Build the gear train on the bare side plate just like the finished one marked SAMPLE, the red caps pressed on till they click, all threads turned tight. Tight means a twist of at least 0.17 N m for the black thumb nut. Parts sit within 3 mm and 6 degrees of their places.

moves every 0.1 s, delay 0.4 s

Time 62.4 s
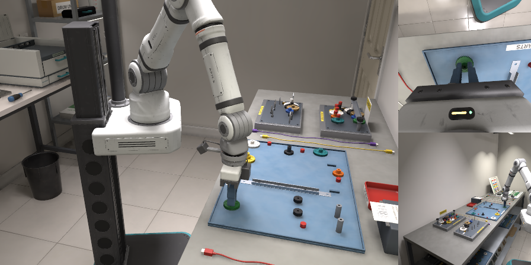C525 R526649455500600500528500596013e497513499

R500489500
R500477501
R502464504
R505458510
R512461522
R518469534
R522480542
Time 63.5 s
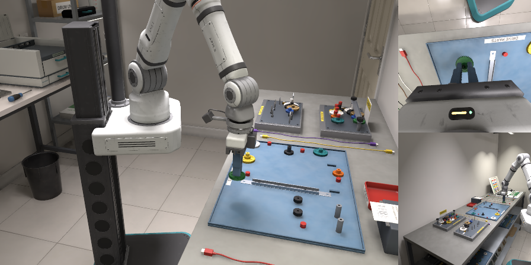C525 R532627467500600499528501596013e492500518

R525501548
R525501547
R526500547
R526500547
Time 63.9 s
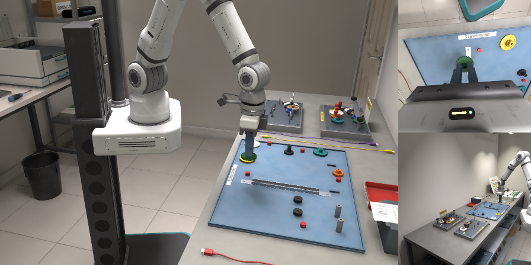C525 R543625488500600499528501596013e495497528

R525500547
R525500547
R526500547
R526501548
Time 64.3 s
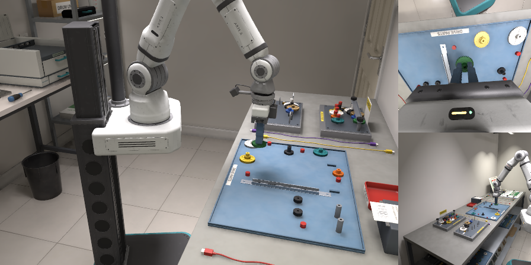C525 R554625509500600499528500596013e500497537

R526501548
R526500547500500500500
R526500547
R526501547
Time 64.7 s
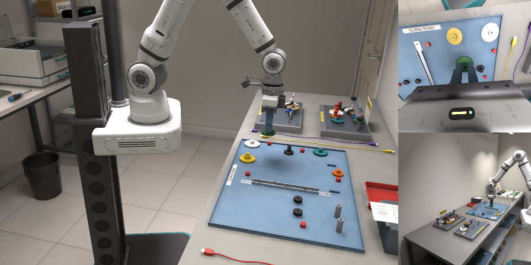C525 R564625529500600500528500596013e505498546

R526501547501500500500
R525501547
R526500548
R526500548
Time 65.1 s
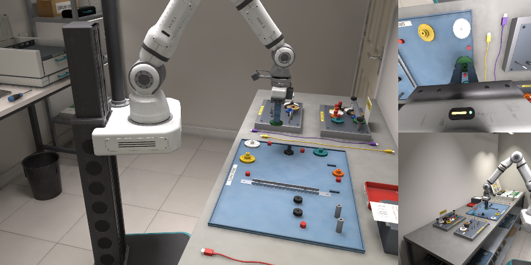C525 R575625550500600499528501596013e511501555

R525500547
R525500546
R524501544
R519507536
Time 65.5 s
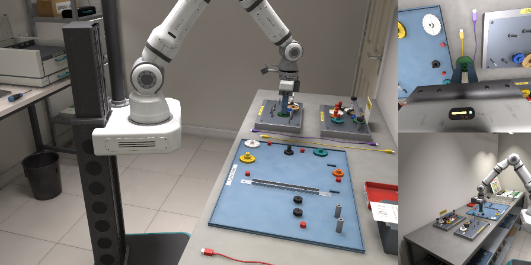C525 R587625571500600500528500596013e518506565

R514512526
R507513514
R502512505
R500507500
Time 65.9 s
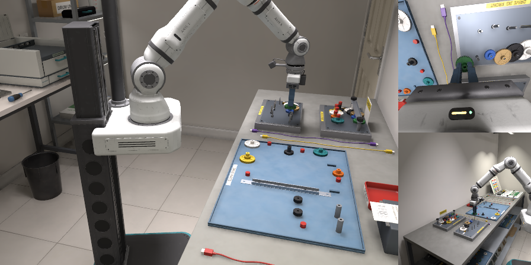C525 R597626591500600500528500596013e525513574

R500502499
hold
hold
R499500500
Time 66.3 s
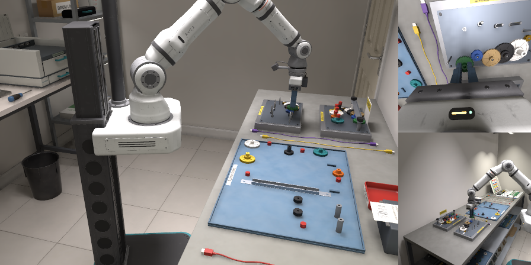C525 R599632596500600500528500596013e528517576

R499502500
R499503500
R499504500
R500505500
R500505500
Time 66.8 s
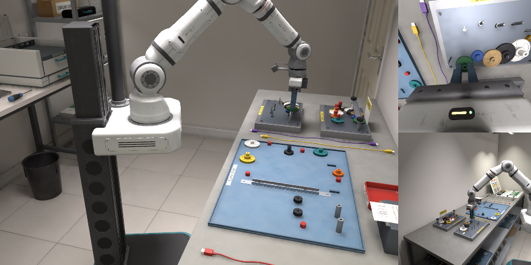C525 R599632596500600500528500596013e528517576

R500505500
R499505500
R500505500
R500505500
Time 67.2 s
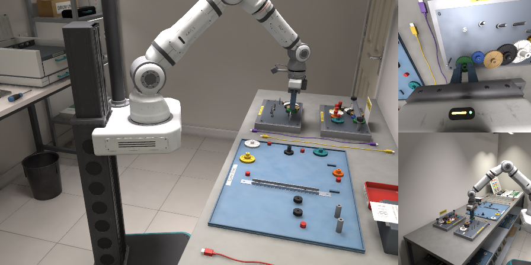C525 R599634596500600500528500596013e529518577

R500505500
R499504500
R499503500
hold
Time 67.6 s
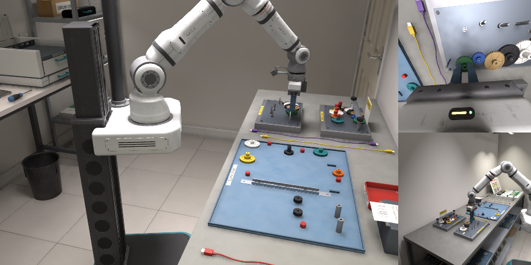C525 R599636596500600500528500596013e530519577

hold
R500500500500500500514
hold
hold
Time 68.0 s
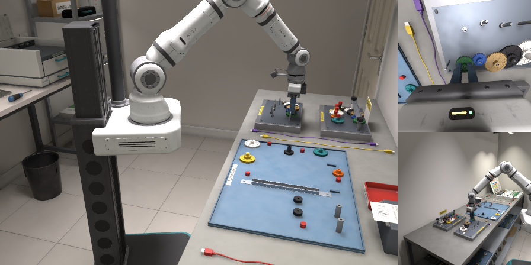C525 R599638596500600500528500596013e530520577

hold
R500499500
hold
hold
hold
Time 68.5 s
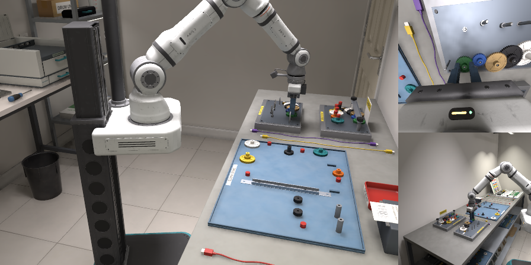C525 R599638596500600500528500596027e530520577

R500491499
R499483497
R496478486
R493479474
R490486463
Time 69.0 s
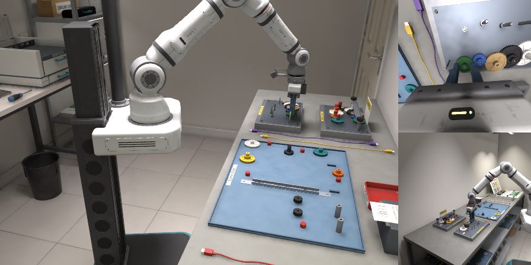C525 R599637596500600500528500596027e530519577

R488495456
R488499453
R488500453
R488500454
